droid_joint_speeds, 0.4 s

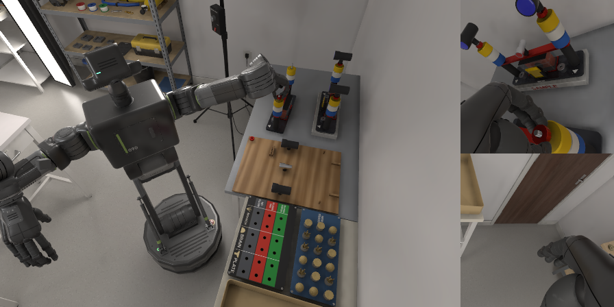R joints 98 64 -48 115 -95 109 -135, 381 -306 450, 0 0 -100, 100 0 0, 96, tips 15 -12 123, 21 106 124, 4 106 125, -13 107 122, -28 104 102. L joints 126 33 83 120 -68 -58 -92, 24 673 236, -1 1 -100, -18 -98 0, 16, tips 15 -30 124, 23 -61 125, 5 -61 125, -10 -43 55, -22 -42 51. Torso joints 380. Base. Camera 848 20 1126, -56 25 -79, 46 89 -5

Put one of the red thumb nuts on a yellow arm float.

[0.00, 0.00, 0.00, 0.00, 0.00, 0.00, 0.00, 0.00, 0.000, 0.000, 0.000, 0.000, 0.000, 0.000, 0.000, 0.000, 0.000, 0.000, 0.000, 0.000, 0.000, 0.000, 0.000, 0.21, 0.35, -0.19, -0.27, -0.23, -0.73, -0.99, 0.99, 0.000, 0.000, 0.000, 0.000, 0.000, 0.000, 0.000, 0.000, 0.000, 0.000, 0.000, 0.000, 0.000, 0.000, 0.000, 0.001, 0.000, 0.000, 0.000]
